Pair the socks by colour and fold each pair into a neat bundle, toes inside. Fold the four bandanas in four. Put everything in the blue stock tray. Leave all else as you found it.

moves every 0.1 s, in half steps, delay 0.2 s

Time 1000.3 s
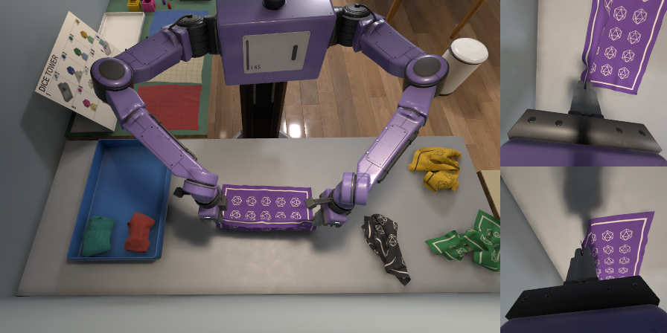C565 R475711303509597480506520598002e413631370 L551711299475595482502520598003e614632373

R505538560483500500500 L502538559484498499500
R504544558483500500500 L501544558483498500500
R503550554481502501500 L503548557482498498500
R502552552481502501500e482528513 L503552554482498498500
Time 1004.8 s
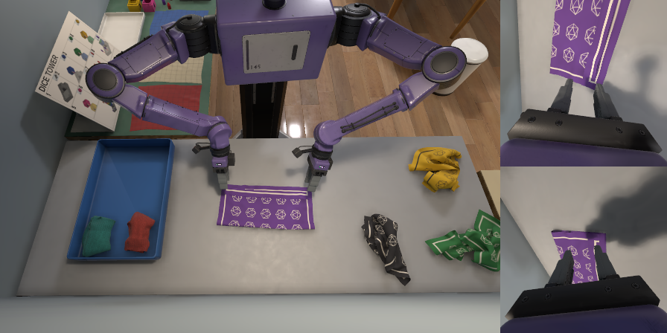C565 R476730338505586450503550586046e401641380 L554730336485585450497550587047e629634383

R505462497527470501500 L488462511528472502500
R507470495522472500500 L487470506524474500500
R505480497514480500500 L490480502517482500500
L496490501
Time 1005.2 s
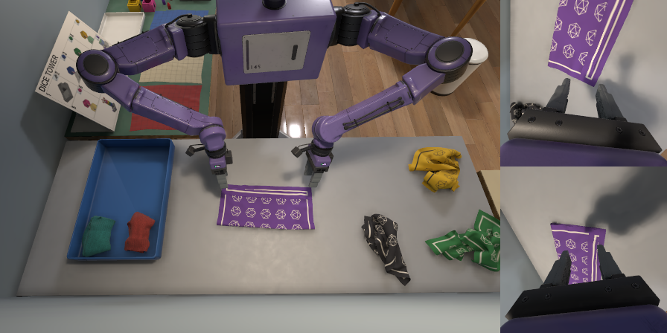C565 R477723337511593466487536593050e399635383 L553723338491592462483536592050e626629382

hold
hold
hold
R499500488504504502500 L500500486503502501500
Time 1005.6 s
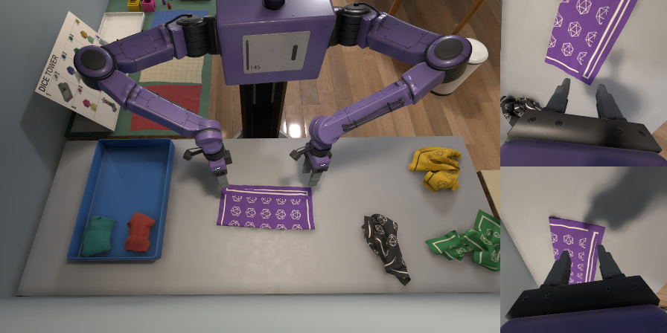C565 R477721337514595471481532593050e399634383 L552721338493594467478530593050e625628381

R499502474507506503497 L499500471504506499500
R498502455512510504500 L499502450510510500500
R499502440515512504500e536490461 L499504435514514500497
R500502430518514505500 L499504421519516499500
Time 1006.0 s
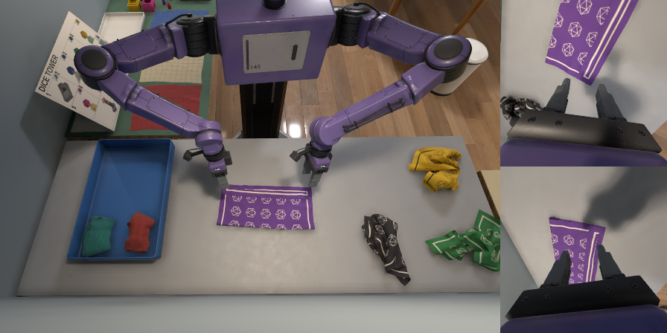C565 R477721335512595473483529594047e402633381 L552721336493595469480529593050e624628380

R500504427518514505500 L497504415519516499500
R499506425519516504500 L498506413520516498500
R498510426522516504497 L498510413523516498500
R496520425524516503500 L497520412525518497500
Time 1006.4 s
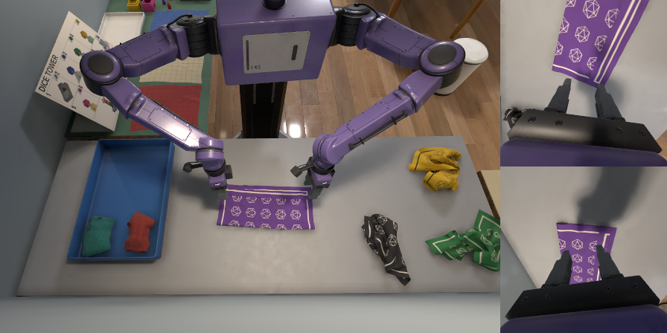C565 R477722324508598481489519598047e409632373 L552722323491598480488519597047e618631376

R498530423527516503500e566528447 L496530410527518496497
R500544427528516502500 L496544413527518496500
R499552432527516503500 L496552420527518496500
R498560448520512501500 L496560437520514498500
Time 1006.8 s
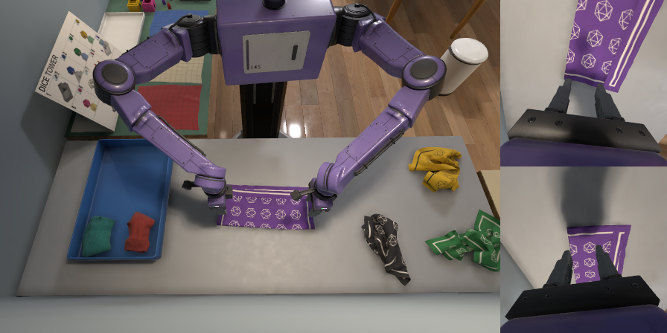C565 R476725312505600495498505600044e420635364 L551725309492600495498505600044e605638368

R498566462513508501500 L498566455
R500572478 L499572474504504499500
R501574487 L501574484
R500564493 L503566493
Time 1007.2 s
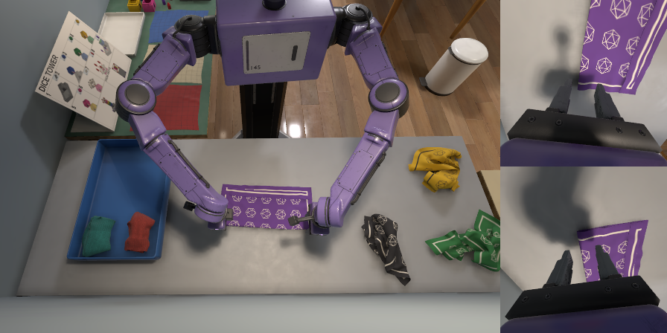C565 R476735303504600507505493600044e430643358 L551735299493599508505493600044e590651364

R498552497 L502552496
R499534498e506526498 L502534499
R498522501 L502520499
L500512500
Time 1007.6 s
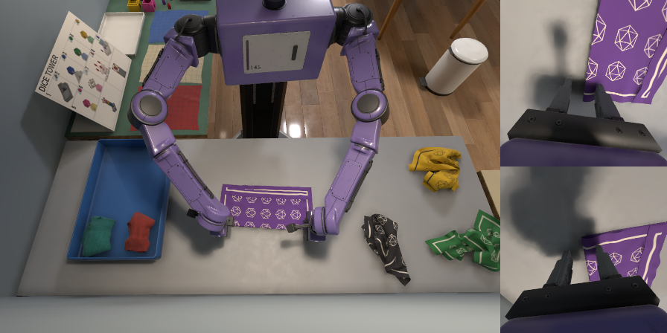C565 R476746302504600508505492600044e433649357 L551745298493599508505492600044e584658365

hold
L502508499
hold
R500506500
